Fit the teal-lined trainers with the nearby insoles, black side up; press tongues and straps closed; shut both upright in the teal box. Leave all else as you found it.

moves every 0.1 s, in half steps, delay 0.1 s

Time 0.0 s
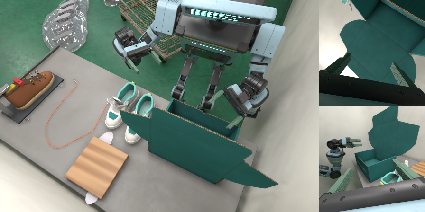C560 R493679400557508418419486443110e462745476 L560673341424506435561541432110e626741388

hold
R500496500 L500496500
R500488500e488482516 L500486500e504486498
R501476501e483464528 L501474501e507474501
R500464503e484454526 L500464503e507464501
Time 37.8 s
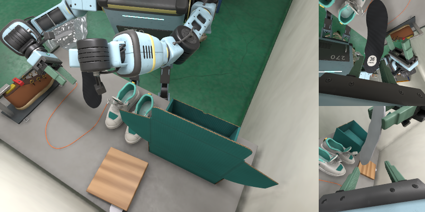C560 R424651359574539446497421438069e352671445 L445632368465575557406474478043e520623379

hold
hold
hold
hold
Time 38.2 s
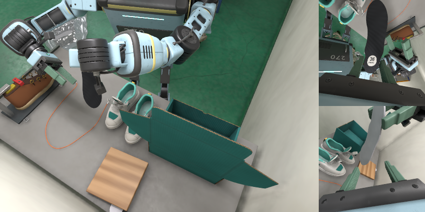C560 R424651359574539446497421438069e352671445 L445632368465575557406474478043e520623379

hold
hold
L514514518488522495500e503488503
L531528537477546490500e510474504
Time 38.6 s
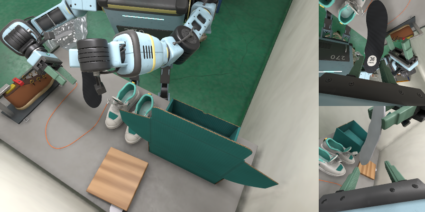C560 R425652358574539446497421438069e352671445 L446633369470577556405474485043e520622379

L542538549473554489500e524472497
L549544556474554487500e538480494
L555552564477552487500e543484491
L559558572477548487500e543482491
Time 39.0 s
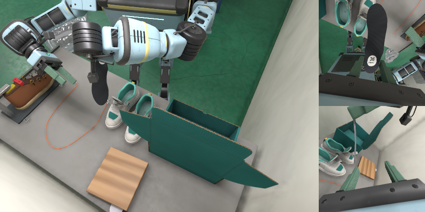C560 R424652359574539446497421438069e352672445 L456643381499589546405485528043e527617378

L557558577478546488500e544474496
L556560578480542490500
L556558578483536490500
L555556577484534491500
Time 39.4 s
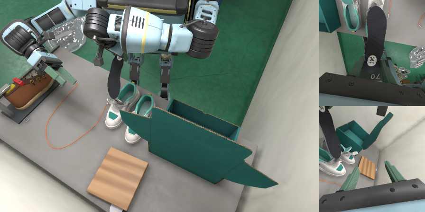C560 R424651359574539446497421438069e352672445 L469656398519594529418499558043e535614377

L552558574487532491500
L546558569488528492500
L532560548491520495500
L517560523497510497500e493518496
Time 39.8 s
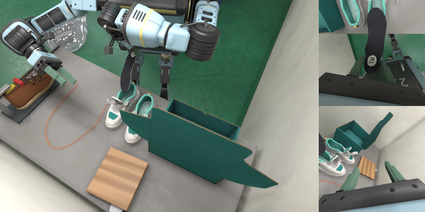C560 R424651359574539446497421438069e352671445 L479669412529595515432510573043e535616376

L501562501500504500500
L492562488
L488560481499502501500
L486558477497500503500
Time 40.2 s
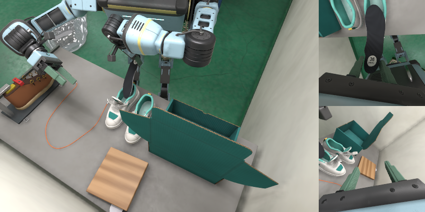C560 R424651359574539446497421438069e352672445 L479681411530594514434510574043e534621375

L483556474493498505500
L482554470489494509500
L483552468488488513500e512530492
L484550470487480518500e522532490
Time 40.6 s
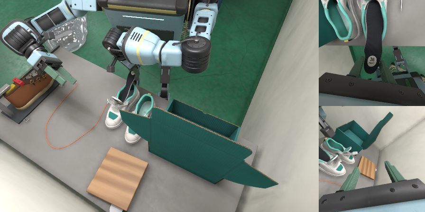C560 R424651359574539446497421438069e352671445 L474695404523597509430511570043e533629374

L484542470488478522500e529524492
L484536470491478524500
L481532464494482522500
L478530459495486517500
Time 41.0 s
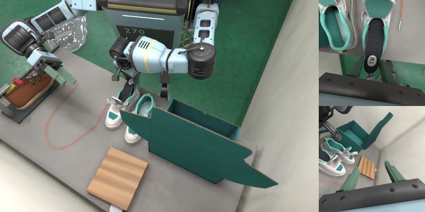C560 R424651359574539446497421438069e352671445 L471702399508600504419504559043e538633372

L475528453496490513500
L477526457498492511500
L486516474
L495504490
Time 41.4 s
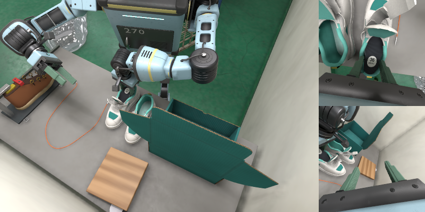C560 R424652359574539446497421438069e352671445 L466708389498600503415497553043e541639371

L499500499499500501500
hold
hold
L500500500500500500514
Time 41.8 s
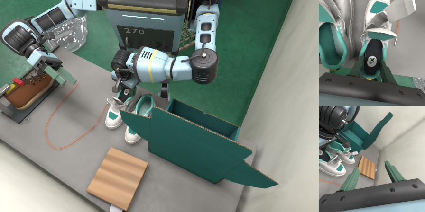C560 R424651359574539446497421438069e352671445 L466708389498600502415497553043e541639371

hold
hold
hold
L500496500
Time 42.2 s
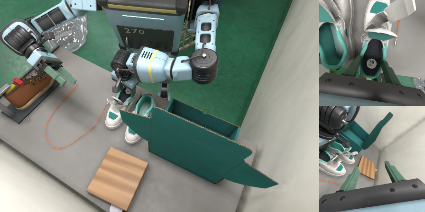C560 R424651359574539446497421438069e352671445 L466708389498600502415497553057e541639371

L501474501497494497500
L500454503496490496500
L500464503497492497500
hold
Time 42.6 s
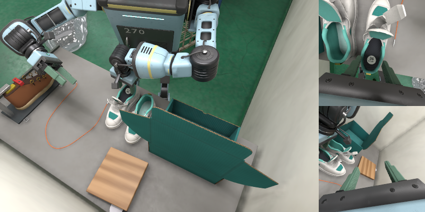C560 R424651359574539446497421438069e352671445 L466702389499600500413499548057e541635372

hold
hold
L501502501500500500460
L502504504500500500460
L503504506500500500460
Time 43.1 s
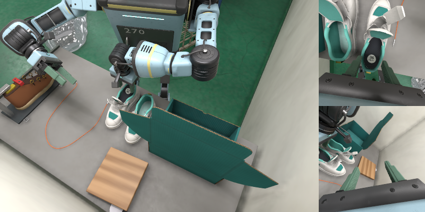C560 R424651359574539446497421438069e352671445 L467702390500600500412500548040e541635372

L503506506500500500467e497494500
L503518506
L503532506
L503548506
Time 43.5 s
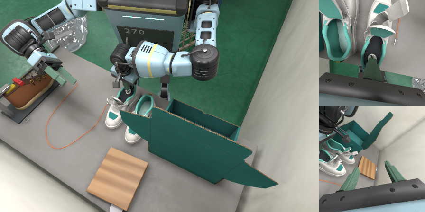C560 R424652359574539446497421438069e352672445 L467704391500600500412500548000e541635372

L502562504
L502564507
L505560510
L506550508
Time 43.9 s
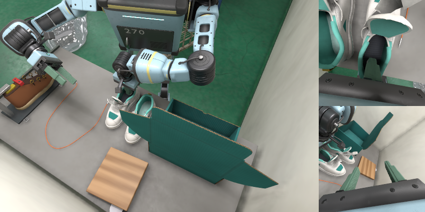C560 R424652359574539446497421438069e352672445 L468718392500600500412500548000e540644372

L505544507
L503536503e494514503
L501520501
L500474497497500500500
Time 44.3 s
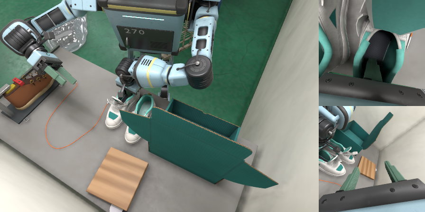C560 R425651359574539446497421438069e352671445 L469726393499600500412499548000e539647372

L498434493496500502500
L495406487496500502500
L495402487496500502500
L493404480494500503500e506440503
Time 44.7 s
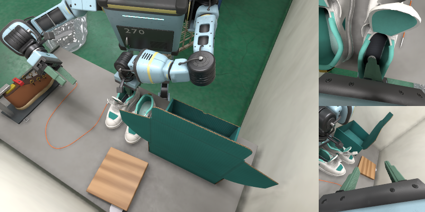C560 R424651359574539446497421438069e352671445 L468711392498600497412500548000e541638371

L492414476494500503500e507442504
L495448482
L498482493
hold
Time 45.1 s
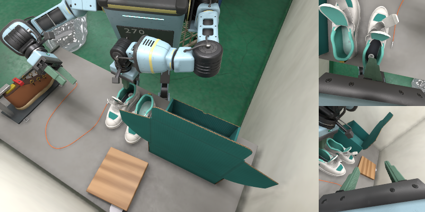C560 R424651359574539446497421438069e352671445 L467696388497600494412500548000e542630372

hold
L488482462494500503500
L477466425489500506500
L469468409490500505500
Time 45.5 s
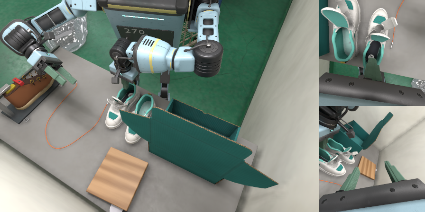C560 R424651359574539446497421438069e352671445 L465694382495600491412500548000e543628372

L466484412494502503500
L471508431
L479530454499500501500e483514501
L492538485496500502500e493514499
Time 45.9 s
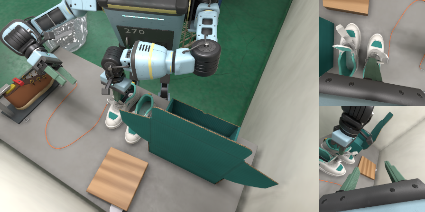C560 R424652359574539446497421438069e352671445 L459692366493599489413500549000e539631372

L505534513493500505500e508514497
L513520533489500506500e518500498
L516504545488500508500
L518502549488500508500
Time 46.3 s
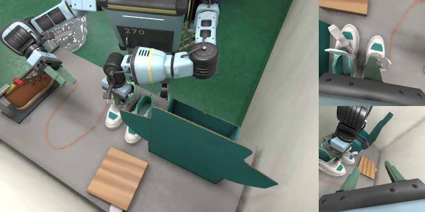C560 R424651359574539446497421438069e352671445 L460698369490598482413500549000e542631372

L517508550489500506500
L515518546490498505500
L513526542490498505500
L512534538492500503500
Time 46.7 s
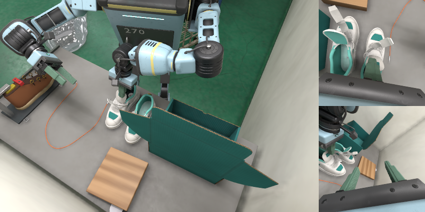C560 R424651359574539446497421438069e352671445 L463700378486596475412500548000e543631372

L507532531494502503500
L493492505504500498500e493490502
L479448476514500494500
L468432455517500491500
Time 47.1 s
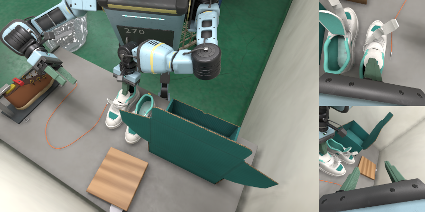C560 R425651359574539446497421438069e352671445 L463702383485595473412500548000e542630372

L465440444518500489500
L462452435519500491500
L459466433519500491500
L457484431517500491500
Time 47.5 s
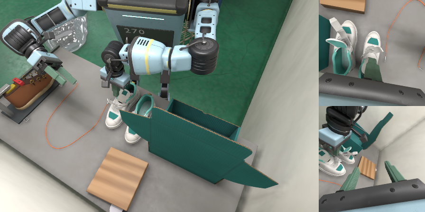C560 R425651359574539446497421438069e352671445 L456690370492599487412500548000e535628373

L457496434515500492500
L465518444512500492500
L474542457508500494500
L485568475506500497500e467536510
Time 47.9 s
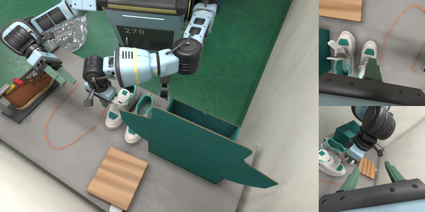C560 R424652359574539446497421438069e352671445 L447691357499600499413500549000e521634377

L497584492
L505554510
L505498524
L506470535496500502500
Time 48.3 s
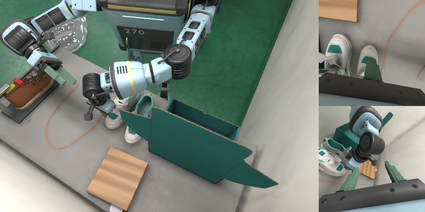C560 R424651358574539446497421438069e352672445 L447703357500600501413500549000e521639376

L508472545496500502500
L509482546493500505500
L508492548489500506500
L511502548485500508500e525482493
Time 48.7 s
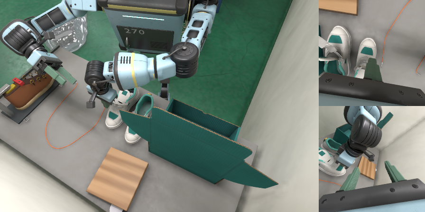C560 R424651359574539446497421438069e352672445 L448698366497600496413500549000e526635375

L514510547483500509500e524480495
L516520542481500509500
L517526535478500512500
L514536526478500512500
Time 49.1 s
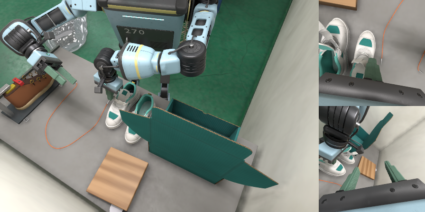C560 R424651359574539446497421438069e352672445 L451701376490598481413500549000e531632374

L512544516482500511500
L516508512
L526452513501500499500
L545436528510500495500e535458500
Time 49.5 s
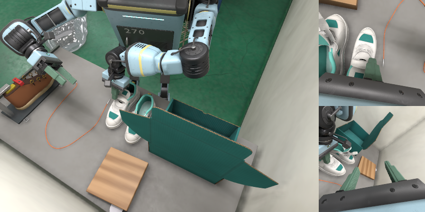C560 R424652359574539446497421438069e352672445 L454704380484595472413500549000e535631373

L564452545514500494500e547462499
L554476538511500494500
L523492516
L503498503
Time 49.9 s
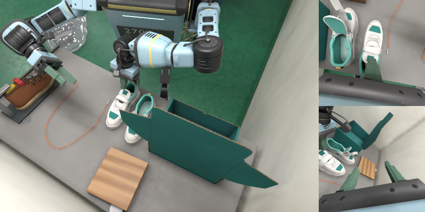C560 R425651359574539446497421438069e352671445 L465695387487597479413499549000e543625373

hold
L500500500501500499540
L497504497500500500540
L492508490497500500540
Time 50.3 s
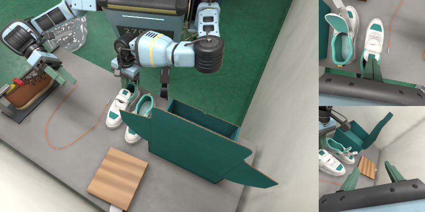C560 R424651359574539446497421438069e352671445 L465695387488597479413500549015e542625373

L490512488497500500540
L491512489499498501540
L491514489499498501540
L491514489499500501539
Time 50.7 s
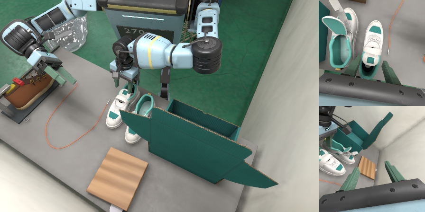C560 R424651359574539446497421438069e352671445 L463698385488597477412500548072e541627373

L491514489
L492514488497500500500
L492532488
L492556488499500501500
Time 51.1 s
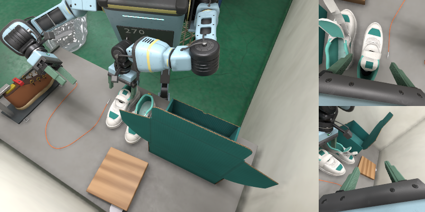C560 R424651359574539446497421438069e352671445 L461701382487596476412500548104e539630372

L494570489
L494574489e487540499
L494568492
L495556493
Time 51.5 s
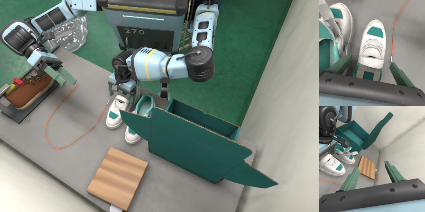C560 R425652359574539446497421438069e352671445 L460716380487596476412500548104e536639372

L497536494
L500514497
hold
hold
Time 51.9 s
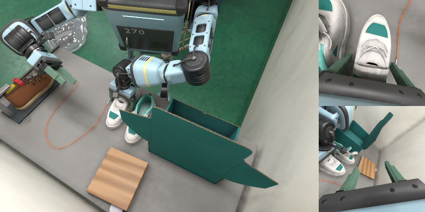C560 R424651359574539446497421438069e352671445 L459723379487596476412500548104e536643372

L500500500500500500464
L500500500
hold
hold
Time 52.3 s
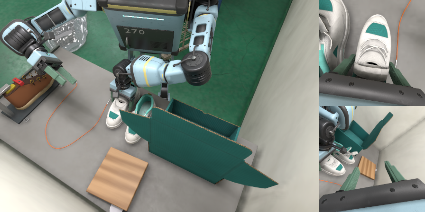C560 R424651359574539446497421438069e352671445 L459723379487596476412500548077e536643372

L500498500
L500472500
L499436501
L500410500500494500490e507442501
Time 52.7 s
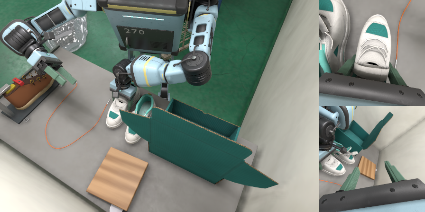C560 R424652359574539446497421438069e352672445 L459721379487596476412500548076e536642372

L501404501500488500500e504436504
R500500500 L501400499500484500500e502440507
L501398499500480500500e503444508
L511412494500474500500e506452508
